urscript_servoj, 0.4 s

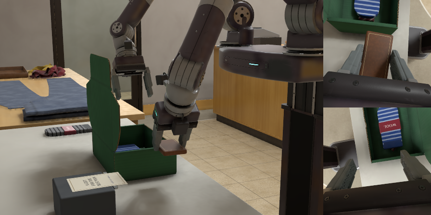R joints 8 22 53 71 -138 -48 -130, 460 -129 981, -1 50 -86, 100 0 -1, 94. L joints 19 50 32 66 -141 -54 -143, 481 211 916, -5 -56 -83, -100 9 0, 57. Torso joints 799. Base. Camera 856 1122 1204, -36 -91 -20, -93 37 -1
servoj([0.1310, 0.3767, 0.9292, 1.2306, -2.4095, -0.8381, -2.2653]) # right
rq_move(0) # right
servoj([0.3284, 0.8667, 0.5615, 1.1590, -2.4573, -0.9488, -2.5045]) # left
rq_move(100) # left
set_torso([0.799])
set_base([0.000, 0.000, 0.0000])

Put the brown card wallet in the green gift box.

servoj([0.1314, 0.3749, 0.9303, 1.2318, -2.4082, -0.8373, -2.2671]) # right
servoj([0.0851, 0.7947, 0.5986, 1.2158, -2.2778, -0.8309, -2.3889]) # left
rq_move(127) # left
set_base([0.000, 0.000, 0.0002])
